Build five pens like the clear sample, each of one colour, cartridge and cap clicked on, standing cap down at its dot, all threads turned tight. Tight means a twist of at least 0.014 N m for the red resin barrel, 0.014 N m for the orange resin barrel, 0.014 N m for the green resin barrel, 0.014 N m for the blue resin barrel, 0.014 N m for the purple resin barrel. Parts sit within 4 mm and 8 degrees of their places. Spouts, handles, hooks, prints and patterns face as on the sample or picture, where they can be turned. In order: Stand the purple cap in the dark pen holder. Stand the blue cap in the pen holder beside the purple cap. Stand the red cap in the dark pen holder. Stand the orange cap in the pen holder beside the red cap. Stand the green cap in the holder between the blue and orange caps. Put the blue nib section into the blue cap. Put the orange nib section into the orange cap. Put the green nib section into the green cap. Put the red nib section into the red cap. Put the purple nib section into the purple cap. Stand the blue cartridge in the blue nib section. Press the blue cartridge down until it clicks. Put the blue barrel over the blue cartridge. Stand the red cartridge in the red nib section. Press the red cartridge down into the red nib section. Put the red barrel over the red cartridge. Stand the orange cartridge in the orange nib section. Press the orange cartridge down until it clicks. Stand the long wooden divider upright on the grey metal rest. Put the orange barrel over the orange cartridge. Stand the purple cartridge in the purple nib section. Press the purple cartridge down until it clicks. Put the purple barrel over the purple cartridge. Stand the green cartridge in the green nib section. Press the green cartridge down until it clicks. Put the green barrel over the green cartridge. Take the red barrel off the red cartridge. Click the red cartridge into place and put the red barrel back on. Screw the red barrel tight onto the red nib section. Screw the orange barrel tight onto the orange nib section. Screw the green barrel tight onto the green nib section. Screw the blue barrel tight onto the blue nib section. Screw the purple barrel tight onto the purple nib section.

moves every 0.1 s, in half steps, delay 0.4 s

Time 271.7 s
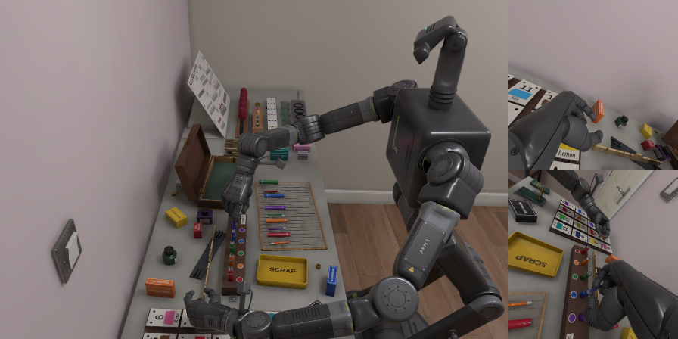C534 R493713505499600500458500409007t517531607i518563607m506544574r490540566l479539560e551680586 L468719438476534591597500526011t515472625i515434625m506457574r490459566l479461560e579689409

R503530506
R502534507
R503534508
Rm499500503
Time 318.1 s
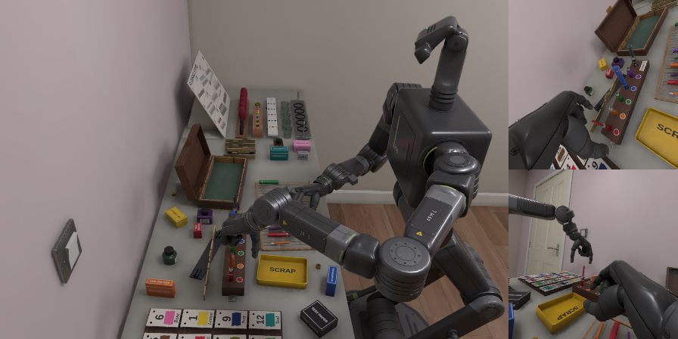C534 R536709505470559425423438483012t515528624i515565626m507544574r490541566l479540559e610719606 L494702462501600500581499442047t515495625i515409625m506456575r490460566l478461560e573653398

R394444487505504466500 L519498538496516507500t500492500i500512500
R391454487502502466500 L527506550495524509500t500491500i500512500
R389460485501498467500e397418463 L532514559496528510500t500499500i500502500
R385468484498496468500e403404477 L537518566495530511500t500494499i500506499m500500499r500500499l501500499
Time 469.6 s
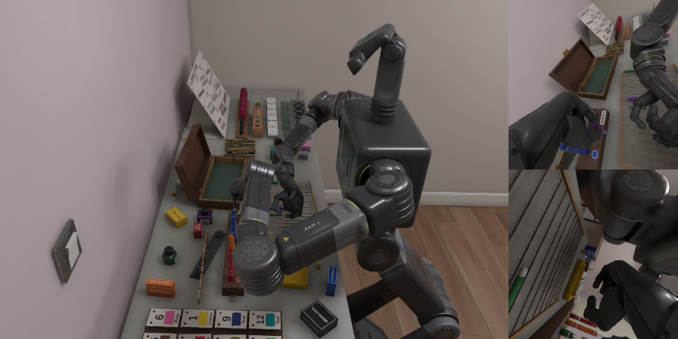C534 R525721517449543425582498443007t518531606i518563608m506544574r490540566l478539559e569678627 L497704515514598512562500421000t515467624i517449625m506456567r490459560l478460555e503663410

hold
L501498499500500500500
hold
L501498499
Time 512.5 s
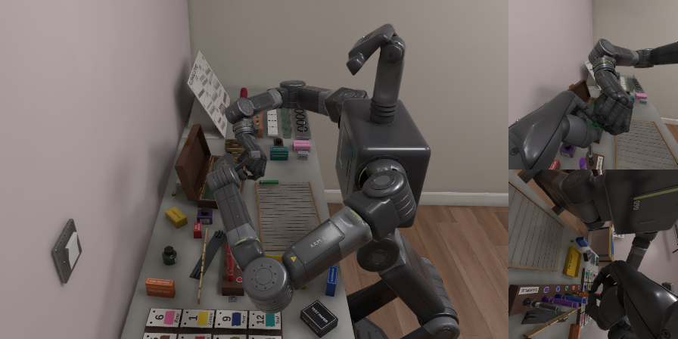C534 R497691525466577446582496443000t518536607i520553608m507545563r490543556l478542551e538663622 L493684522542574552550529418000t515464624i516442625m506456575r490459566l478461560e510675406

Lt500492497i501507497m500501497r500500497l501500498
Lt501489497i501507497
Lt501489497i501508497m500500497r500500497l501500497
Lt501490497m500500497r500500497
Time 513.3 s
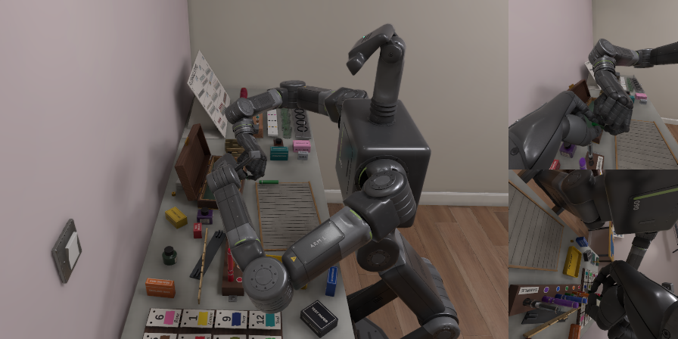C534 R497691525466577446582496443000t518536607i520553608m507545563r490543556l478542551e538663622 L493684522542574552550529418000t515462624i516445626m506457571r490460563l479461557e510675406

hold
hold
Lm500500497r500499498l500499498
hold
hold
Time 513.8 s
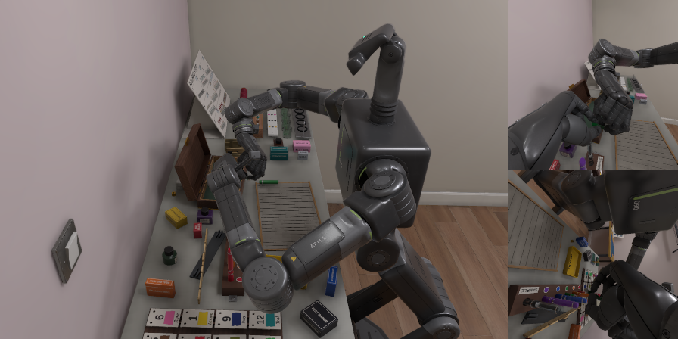C534 R497691525466577446582496443000t518536607i520553608m507545563r490543556l478542551e538663622 L493684522542574552550529418000t515462624i516445626m506457566r490460559l479461553e510675406

Rt500505497i500495497 Lm500499498r499499499l500499499
R501498499t501500500i500499500
Rt500499500i500501500
Rt500498500i500502500 Lr500498499
Rt500497500i500503500
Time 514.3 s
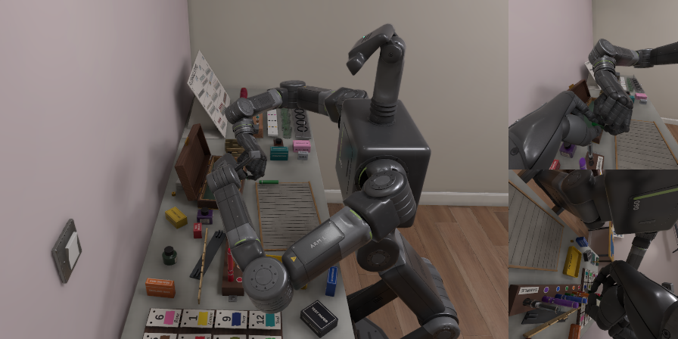C534 R497691525466577446582496443000t518536607i520553608m507545563r490543556l478542551e538663622 L493684522542574552550529418000t515462624i516445626m506456564r491459557l479460552e510675406

Rt500496500i500505500m500500501r500500501l500500501
Rt500495500i499508499m500499505r500499502
Rt500498500m500500506r500498506l501498505
Ri499504500m500500506r500499504l500499503
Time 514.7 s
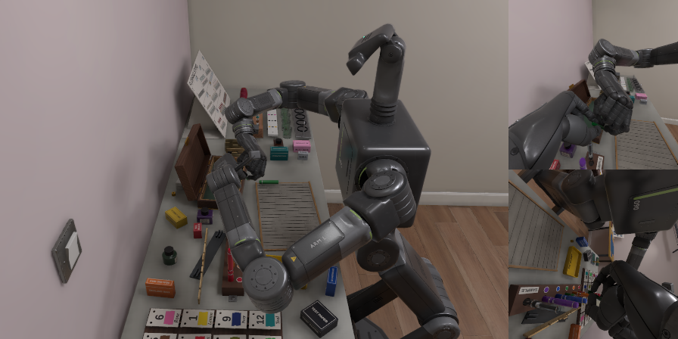C534 R497691525466577446582496443000t518535607i519554608m507545563r490543556l478542551e538663622 L493684522542574552550529418000t515462624i516445626m506455563r490458556l478459551e510675406

Rt499500500m500500505
R503496500m500499504r500498503l501498503
R506492503m500499504r500498504l501498503
R510482510l501499504
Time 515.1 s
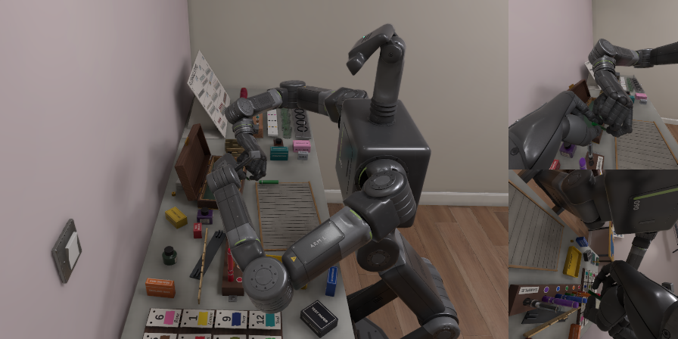C534 R497691525466577446582496443008t518531607i518562607m507545568r490541560l478540554e538663622 L493684522542574552550529418000t515462624i516445626m506455563r490457556l478459551e510675406

R514470517r500500502l500500502
R513470518r500501501
R510480510r500501501
hold
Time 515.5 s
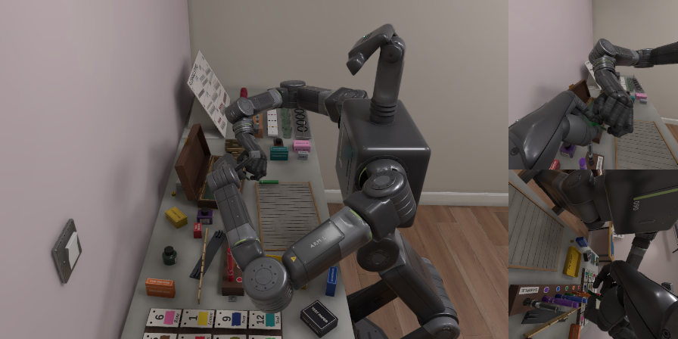C534 R497691526466577446582496443007t517531607i518563608m507544574r490539564l479538558e539662622 L493684522542574552550529418000t515462624i516445626m506455563r490457556l478459551e510675406

R503498497
hold
hold
hold
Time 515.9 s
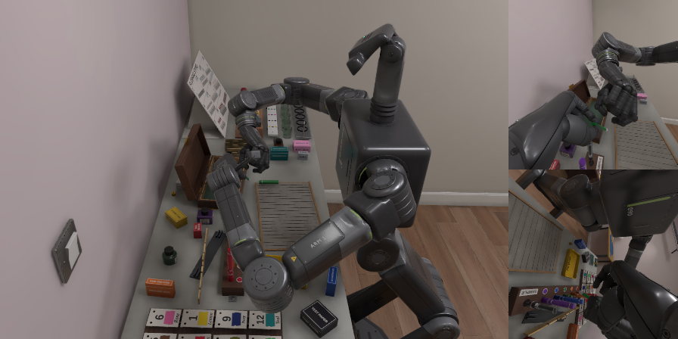C534 R499686529466577446582496443007t517531607i518563608m507544574r490540566l478538559e541660624 L493684522542574552550529418000t515462624i516445626m506455563r490457556l478459551e510675406

R503480500500502500500 L501480496
R500456500500504500500 L500462489499498501500
R492424500499512499500 L495440473490494507500
R480402498497522494500e487464499 L492434453479488513500
R463390492496536490500e482456496 L490450429465482522500
R447392486494548486500e474456492 L491484414455476526500
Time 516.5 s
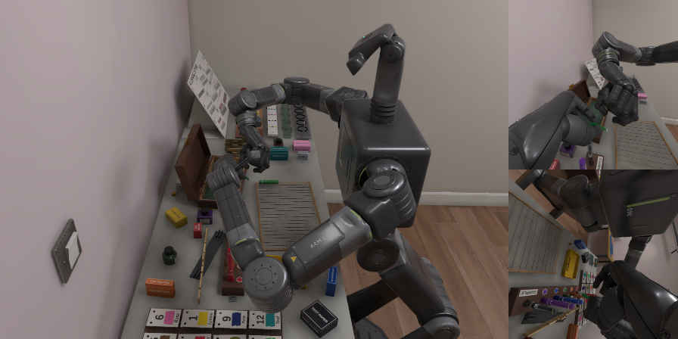C534 R499684529466577446581496442007t517531607i518563608m507544574r490540566l478538559e541659624 L493682522542574552550529418000t515462624i516445626m506455563r490457556l478459551e509673405

R436406477493558485500 L491526408453474529500e519434452
R427422475494566483500 L491556414453474529500
R422438472493568482500 L493580424458476526500
R420458473491566483500 L494594439465480522500
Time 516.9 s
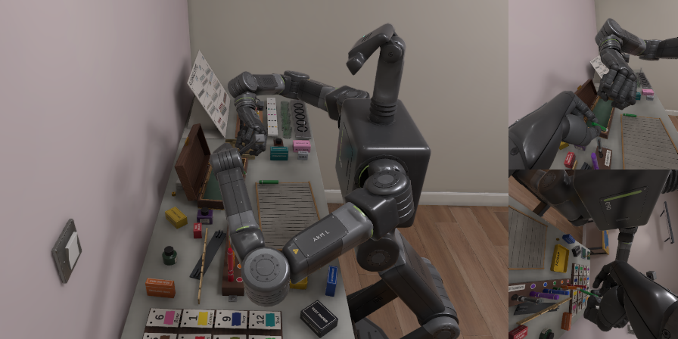C534 R493666529460578451569491429007t517531607i518563608m507544574r490540566l478538559e537652623 L491673511529586542555520419000t515462624i516445626m506455563r490457556l478459551e509658397

R420476473491566483500 L498602456473486516500
R423494473493564485500 L501600470480492512500
R434520476494554486500 L502582483489496506500
R447540480496544490500 L503558491494498503500
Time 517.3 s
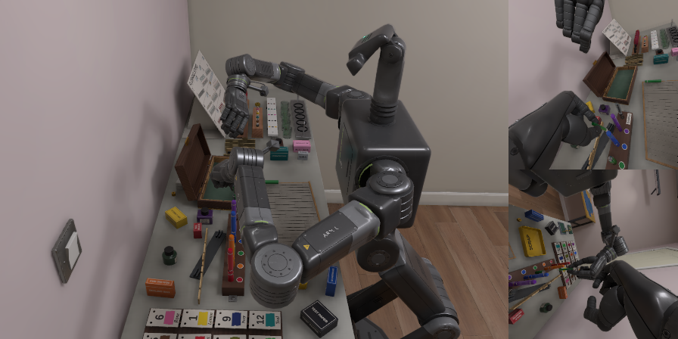C534 R478652524452581467531481407007t517531607i518563608m507544574r490540566l478538559e531644619 L488685494507598517566508426000t515462624i516445626m506455563r490457556l478459551e513654391

R467548488497530494500 L500530497
R484544493499516499500
R499528499
hold
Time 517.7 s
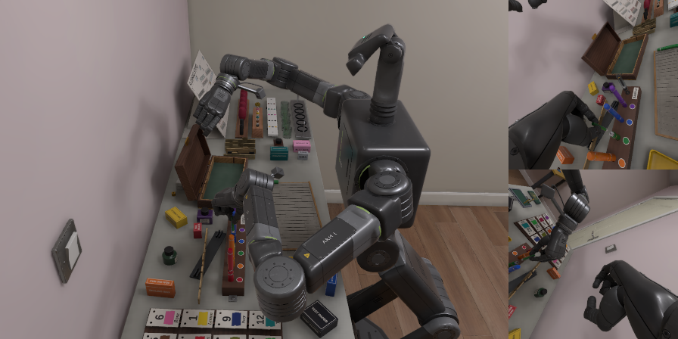C534 R464652520451586483490475404007t517531607i518563608m507544574r490540566l478538559e525640614 L487703489499600505570504429000t515462624i516445626m506455563r490457556l478459551e516662390

L503498500
hold
hold
hold
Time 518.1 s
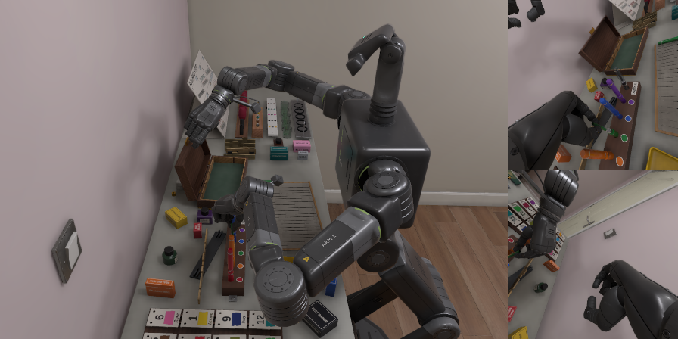C534 R460659519451586487480474405007t517531607i518563608m507544574r490540566l478538559e524642614 L487706488499600505570504429000t515462624i516445626m506455563r490457556l478459551e516662390

L501504501
L501512501500500503500t502492498
L501514501
L503510500
L501504499e500496500
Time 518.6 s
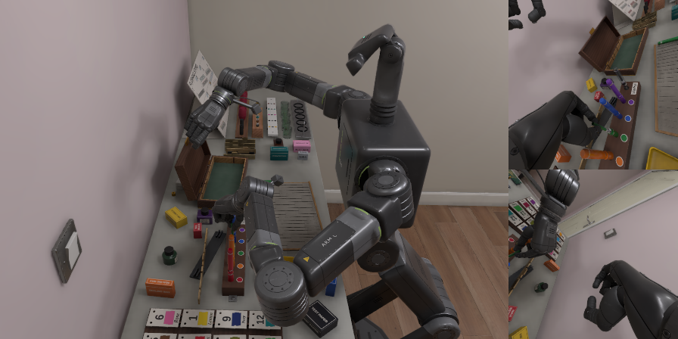C534 R460659519451586487480475405007t517531607i518563608m507544574r490540566l478538559e524642614 L487706488499600505570504429000t515462624i516445626m506455563r490457556l478459551e516663390

L501504499
L501504499
L503506500
hold
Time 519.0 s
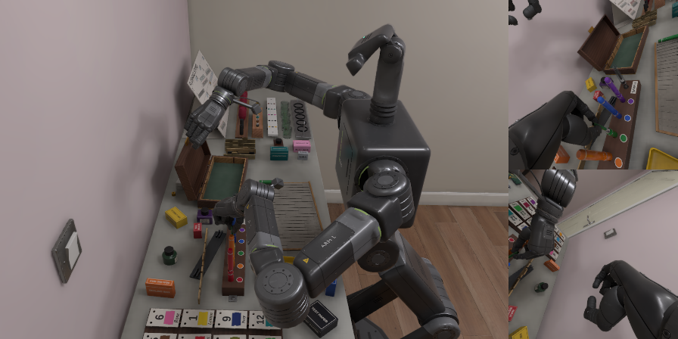C534 R460659519451586487480475405007t517531607i518563608m507544574r490540566l478538559e524642614 L487709489498600505570505429000t516462625i516445626m506455563r490457556l478459551e516664390

hold
hold
Lt500496499i501505499
Lt500499500i500501500
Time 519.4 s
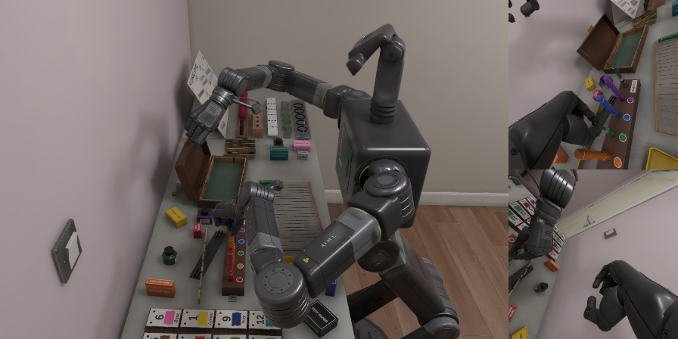C534 R460660519451586487480475405007t517531607i518563608m507544574r490540566l478538559e524642614 L487710489498600505570505429000t516462625i516445626m506455563r490457556l478459551e516664390

Lt500501500i500499500
Lt500502500i500498500
Lt500502500
Lt500503500i499497500
Lt500508499i499492499m500501504r500502504l500500502
Lt500507499i499492499l500501503
Lm500501508r500502507l501502506
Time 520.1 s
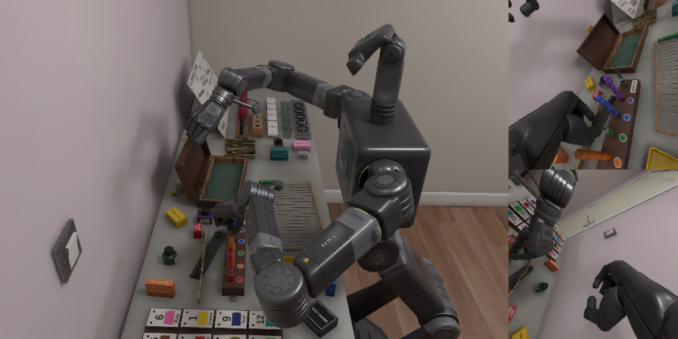C534 R460660519451586487480475405007t517531607i518563608m507544574r490540566l478538559e524642614 L487710489498600505570505429000t516464625i516444626m506455563r490457556l478459551e516664390

Lm500500505r500500504l501502505
Lr500500504l500500503
Lm500500502r500500502l500500502
L501496499m500500502r500500502l500500502
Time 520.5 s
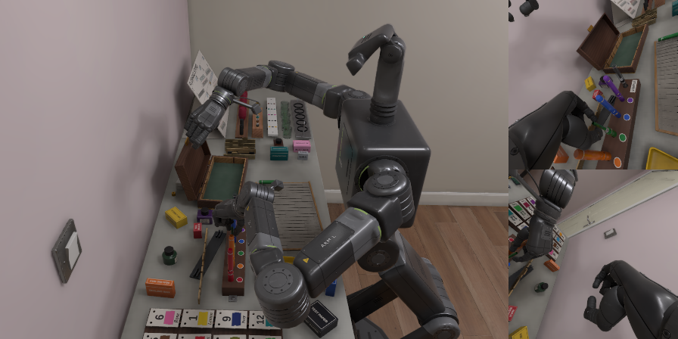C534 R460659519451586487480475405007t517531607i518563608m507544574r490540566l478538559e524642614 L487710489498600505570505429009t516471624i515437625m507456566r490459559l478459553e516664390

L501490499r500500502
L501476499m500500502
L503462500m500500502r500501501
L504462498r500501501
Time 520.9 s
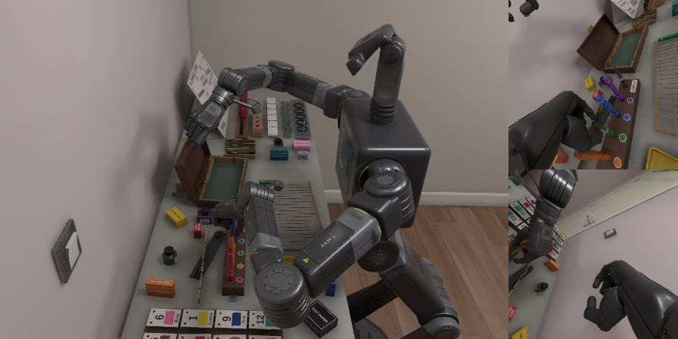C534 R460659519451586487480475405007t517531607i518563608m507544574r490540566l478538559e524642614 L487710489498600505570505429011t516472624i515435625m507457571r490459564l479461558e516664390

L504476498
hold
hold
hold
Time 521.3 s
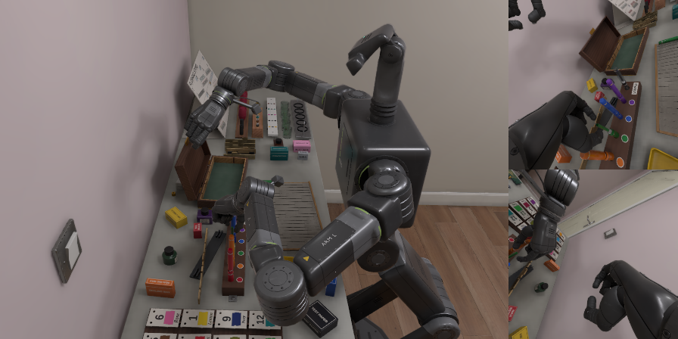C534 R460659519451586487480475405007t517531607i518563608m507544574r490540566l478538559e524642614 L487704489498600505570505429011t516472624i515435625m507457573r490460566l479461559e515661390

R506498494503492497500 L493488499506498497500
R512500487507480496500 L484480499513496493500
R521516478514464491500 L463486498527492484500
R529534470517452488500e473508474 L448504497539488474500
R532550464520444485500e465514464 L432522496549486466500
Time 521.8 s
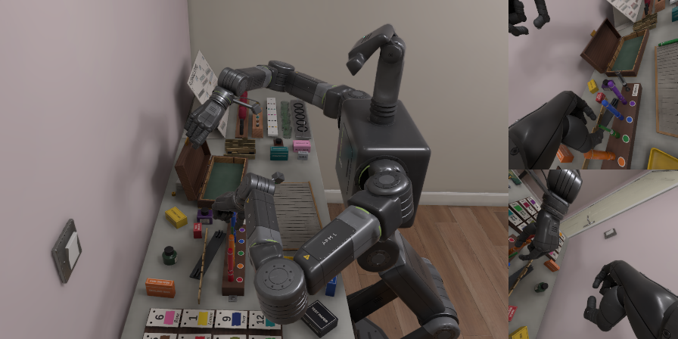C534 R460660519451586487480475405007t517531607i518563608m507544574r490540566l478538559e524642613 L487703488498600505570505429011t516472624i515435625m507457574r490460566l479461559e516661390

R533556463520442485500e458518451 L425534494553484465500
R535562461520440485500e454522442 L425540494554484466500
R536566462520440485500e455524437 L429546496552484469500
R537570461521438484500e453524427 L434548500550484471500
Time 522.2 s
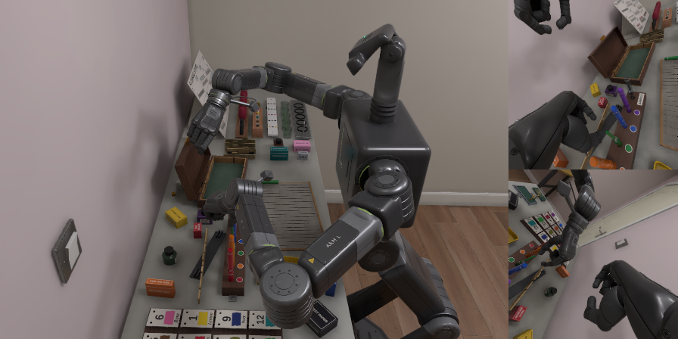C534 R465664515461591484504484401007t517531607i518563608m507544574r490540566l478538559e518644608 L479702489510596525575509435011t516472624i515435625m507457574r490460566l479461559e520664386

R536572462522438485500e454522420 L438546501547486471500
R535576461521438487500e457524415 L452540501539488477500
R535578461521440487500e461526407 L467528499528492482500
R533578463520444485500e467526404 L484514502514494491500
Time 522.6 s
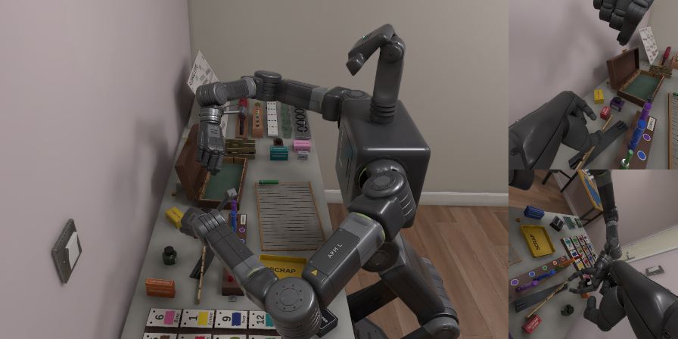C534 R472677507477596484542495410007t517531607i518563608m507544574r490540566l478538559e510648596 L465710489526577558584512447011t516472624i515435625m507457574r490460566l479461559e522674389

R533576465518448487500 L496502502506498497500
R528570474515458490500 L501498501
R519556483511470494500
R510532493
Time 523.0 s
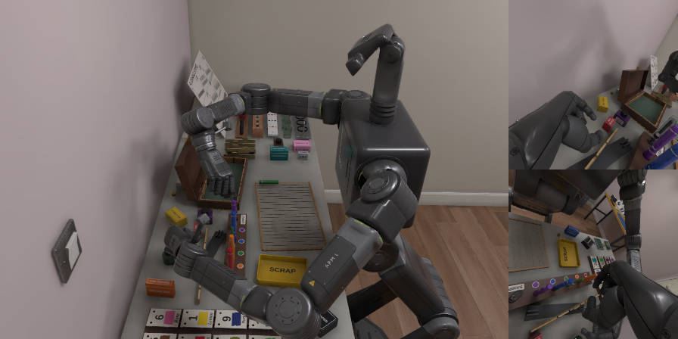C534 R479693499492599491576500434007t517531607i518563608m507544574r490540566l478538559e502653578 L456717490532556576589510455011t516472624i515435625m507457574r490460566l479461559e524686395

R504512498
hold
hold
hold
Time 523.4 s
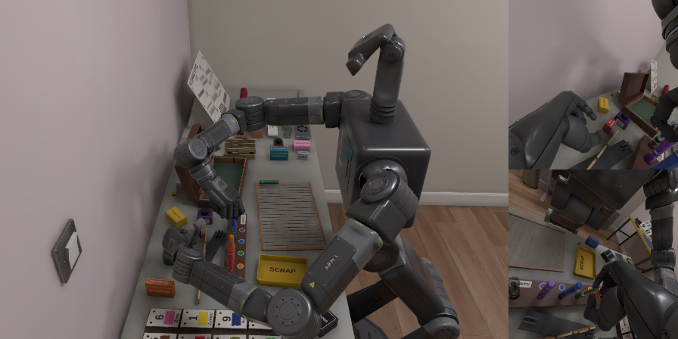C534 R484706495500600500590500457007t517531607i518563608m507544574r490540566l478538559e500658566 L456717490531555577589510456011t516472624i515435625m507457574r490460566l479461559e524686395

hold
hold
R502498504 L502498504
hold
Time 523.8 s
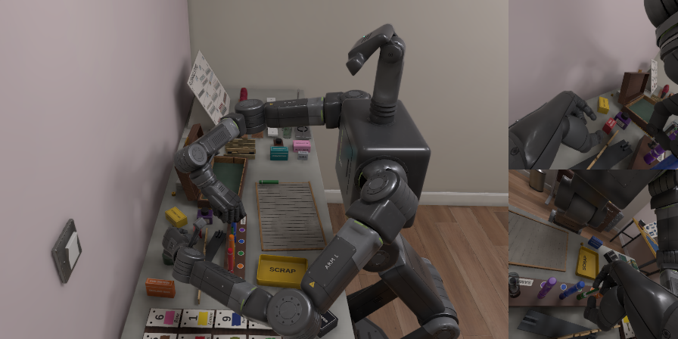C534 R484707495500600500590500457007t517531607i518563608m507544574r490540566l478538559e500658566 L456717490531555577589510456011t516472624i515435625m507457574r490460566l479461559e524686395

L502496504
hold
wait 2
R500512500
R499528499
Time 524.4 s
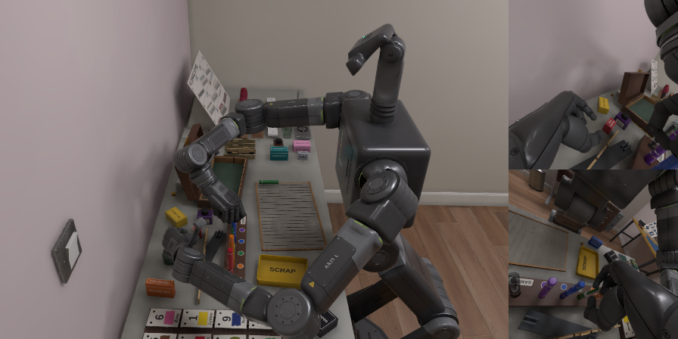C534 R484707495500600500590500457007t517531607i518563608m507544574r490540566l478538559e500658567 L456717490531555577589510456011t516472624i515435625m507457574r490460566l479461559e524686396

R500532497
R501522499
R503514500
R501512501
R501512501
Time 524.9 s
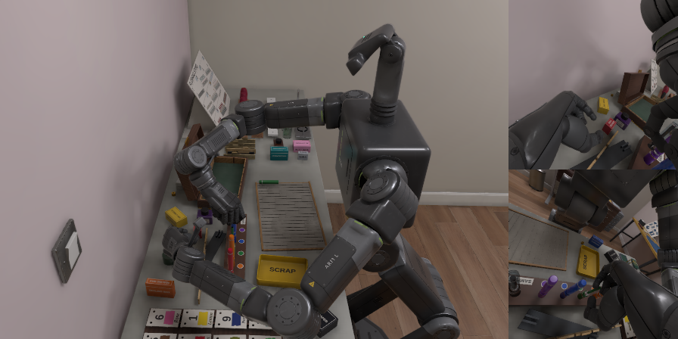C534 R483710495500600500590500457007t517531607i518563608m507544574r490540566l478538559e500660566 L456717490531555577589510456011t516472624i515435625m507457574r490460566l479461559e524686396

R501514501
R502518504e500502500
R500524506m499500501
R500528506
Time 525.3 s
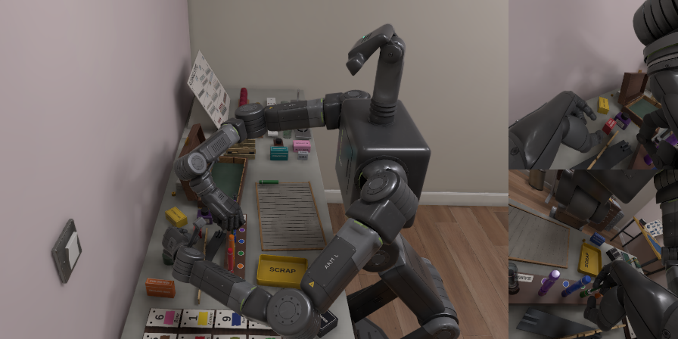C534 R483713494500600500590500457007t517531607i518563608m507544574r490540566l478538559e500662565 L456717490531555577589510456011t516472624i515435625m507457574r490460566l479461559e524686396

R500532506
R500536506
R499540507m500500503
R499542507506500503500
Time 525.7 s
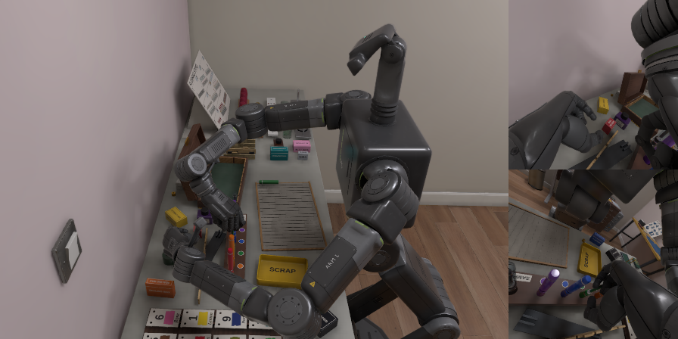C534 R483714494501600498590499457007t517531607i518563608m506544573r490540566l478538559e500662565 L456717490531555577589510456011t516472624i515435625m507457574r490460566l479461559e524686396

hold
Rm500500504
Rm500500505
hold
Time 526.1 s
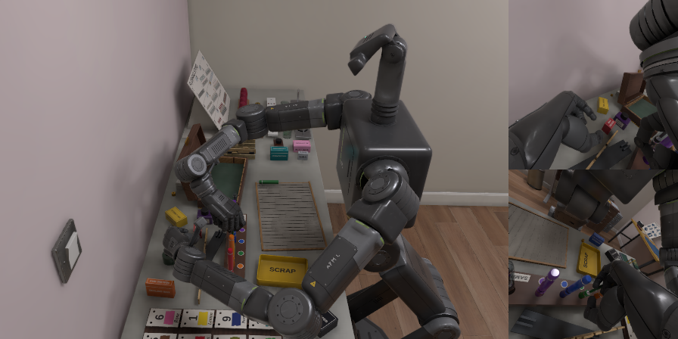C534 R484714493502600497590497457007t517531607i518563608m506544572r490540566l478538559e500662565 L456716490531555577589511456011t516472624i515435625m507457574r490460566l479461559e524686396

R496532510
R497514511m500500506
R499488510m500500506
R500458508
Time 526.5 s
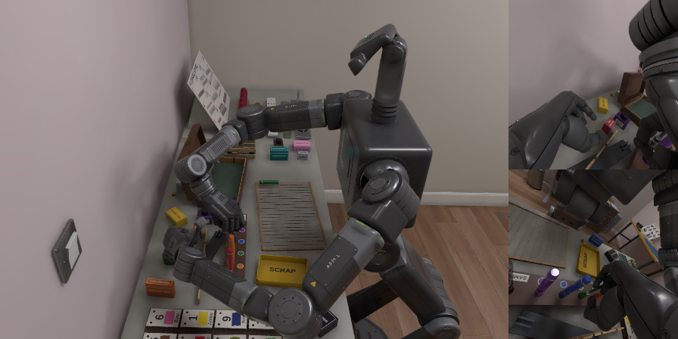C534 R484714493502600496590497457007t517531607i518563608m506544572r490540566l478538559e501663565 L456717490531555577589511456011t516472624i515435625m507457574r490460566l479461559e524686396

R503444506
R506460503m500499499e494472500
Rm500499498
hold
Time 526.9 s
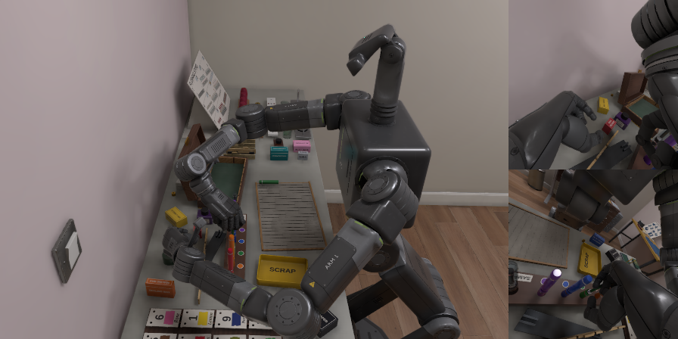C534 R483712494501600499590499457007t517531607i518563608m506543578r490540566l478538559e500661566 L455717490532555577589510456011t516472624i515435625m507457574r490460566l479461559e523686396

Rm500500498
hold
Rm500501499
Rm500501499
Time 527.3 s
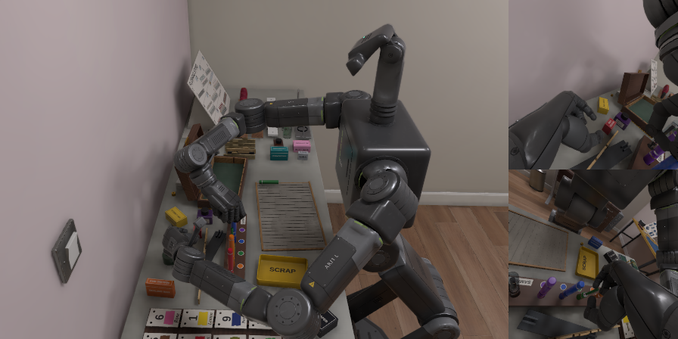C534 R484707495500600500590500457007t517531607i518563608m506542576r490540566l478538559e500657566 L456717490531555577589511456011t516472624i515435625m507457574r490460566l479461559e524686395

hold
hold
hold
R501478501
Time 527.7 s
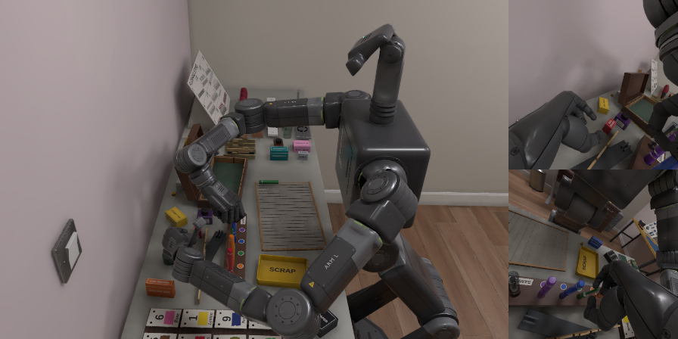C534 R484707495500600500590500457007t517531607i518563608m506543575r490540566l478538559e500657566 L456717490531555577589510456011t516472624i515435625m507457574r490460566l479461559e524686396

R501462501
R503466503
R503486503
hold
hold
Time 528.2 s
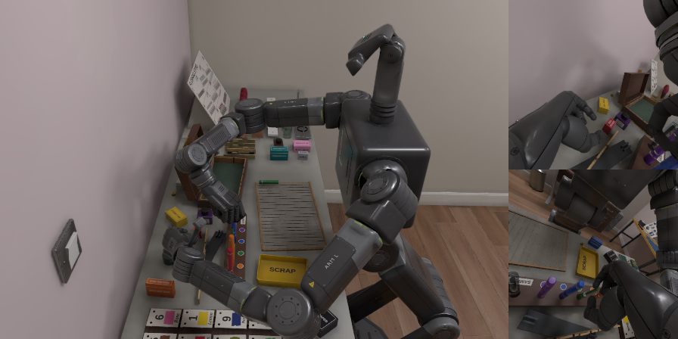C534 R483705494500600500590500457007t517531607i518563608m506544574r490540566l478538559e499656566 L456717490531555577589510456011t516472624i515435625m507457574r490460566l479461559e524686396

hold
Rt500499501i499501502
Rt501493509i498510511
Rt501477517i497526517
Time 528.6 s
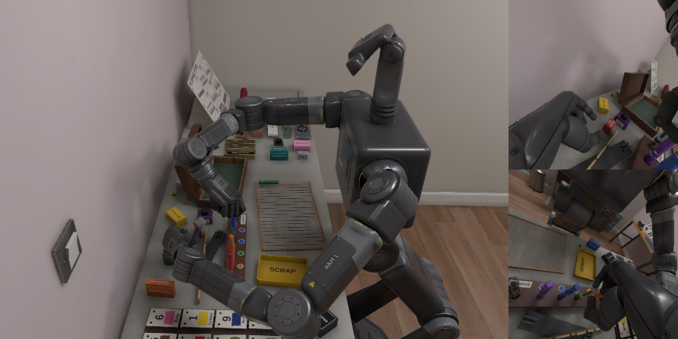C534 R484702495500600500590500457007t517531607i518563608m506544574r490540566l478538559e499655567 L456717490531555577589510456011t516472624i515435625m507457574r490460566l479461559e524686396

Rt499466516i497535513
Rt498465508i500529505
Ri500518499
Rt498489498
hold
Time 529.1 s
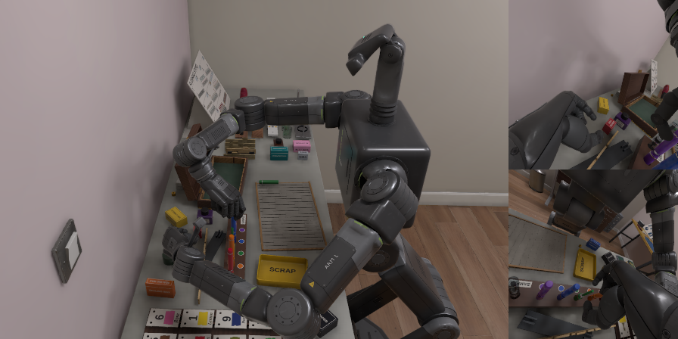C534 R484702495500600500590500457040t518511623i515587625m506544574r490540566l478538559e499655567 L456717490531555577589510456011t516472624i515435625m507457574r490460566l479461559e524686396

Ri500501500
R502490504t499509501i500495501
R503474506t500515502i500490502
R508456521500506500500t500515501i500488501
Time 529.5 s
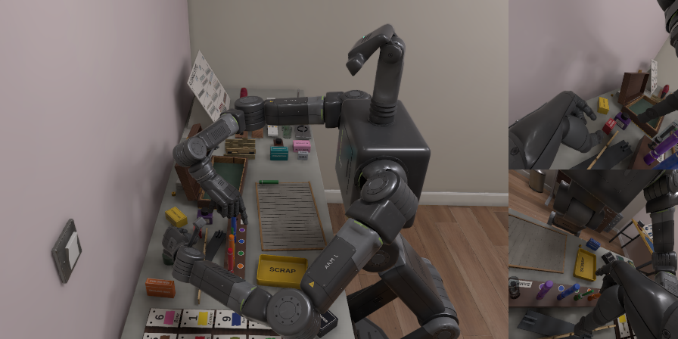C534 R484702494500600500590500457071t515488623i515605624m506544574r490540566l478538559e499655567 L456717490531555577589510456011t516472624i515435625m507457574r490460566l479461559e524686396

R518442545501514499500t500512500i500492499
R527442573501524499500t500510499e520474589 L503498503
R533456593501530499500t500512500i500494499e535480611
R536474604500534497500t500513500i500490500e549490622
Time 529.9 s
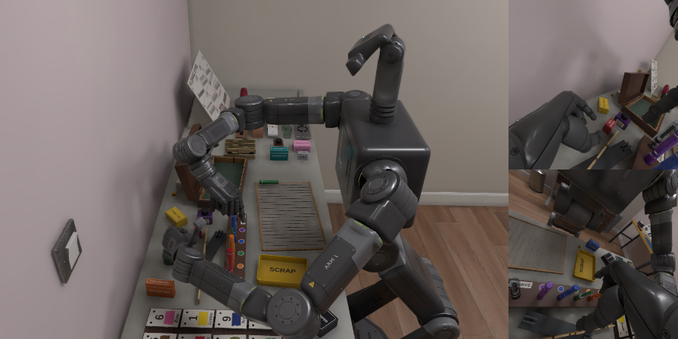C534 R484698496500600500590500456053t515501625i515594627m506544574r490540566l478538559e499653568 L456717490531555577589510456011t516472624i515435625m507457574r490460566l479461559e524686396

R539488607500536497500t500512500i500487500
R539500607500536497500t500509500i500488500
R540508608503538497500t500508500i500488500
R539516607503536497500t500508500i500488500e593502603
